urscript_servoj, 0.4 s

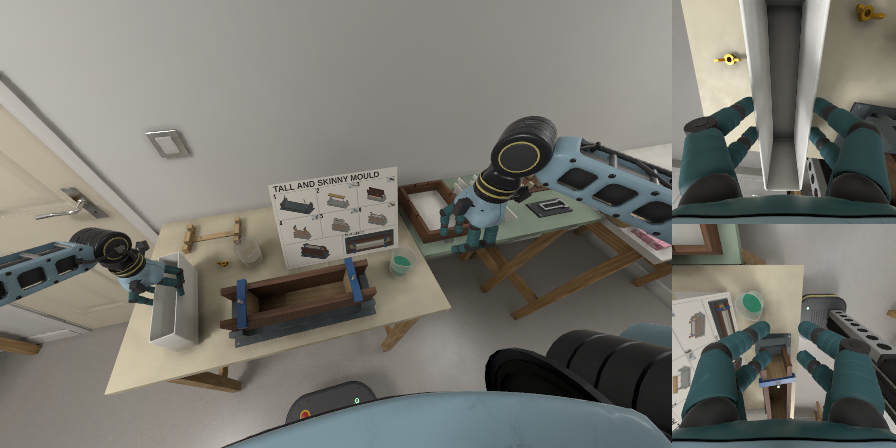R joints 119 92 -112 130 94 -95 -141, 349 -345 1177, 0 0 -100, -100 0 0, 28, tips 19 -22 131, 19 22 131, -19 22 131, -19 -22 131. L joints 93 60 -124 86 -86 59 -57, 481 377 982, 0 0 -100, 15 -99 0, 53, tips 19 35 131, 19 -35 131, -19 -35 131, -19 35 131. Torso joints 878. Base. Head -13 50. Camera 128 -18 1574, 62 -15 -77, -23 -97 0
servoj([2.0796, 1.6036, -1.9606, 2.2669, 1.6343, -1.6660, -2.4687]) # right
rq_move(192) # right
set_thumb([0.019, -0.022, 0.131]) # right
set_index([0.019, 0.022, 0.131]) # right
set_middle([-0.019, 0.022, 0.131]) # right
set_ring([-0.019, -0.022, 0.131]) # right
servoj([1.6271, 1.0394, -2.1700, 1.4992, -1.4956, 1.0217, -0.9904]) # left
rq_move(133) # left
set_thumb([0.019, 0.035, 0.131]) # left
set_index([0.019, -0.035, 0.131]) # left
set_middle([-0.019, -0.035, 0.131]) # left
set_ring([-0.019, 0.035, 0.131]) # left
set_torso([0.878])
set_base([0.000, 0.000, 0.0000])
set_head([-0.2333, 0.8759])

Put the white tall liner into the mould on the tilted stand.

servoj([2.0798, 1.6061, -1.9603, 2.2685, 1.6338, -1.6667, -2.4694]) # right
rq_move(191) # right
set_ring([-0.019, -0.023, 0.130]) # right
servoj([1.6666, 1.0658, -2.1622, 1.5338, -1.4998, 1.0633, -0.9847]) # left
rq_move(167) # left
set_thumb([0.019, 0.023, 0.129]) # left
set_index([0.019, -0.018, 0.128]) # left
set_middle([-0.019, -0.018, 0.128]) # left
set_ring([-0.019, 0.017, 0.128]) # left
set_base([0.000, 0.000, 0.0002])
set_head([-0.2319, 0.8744])
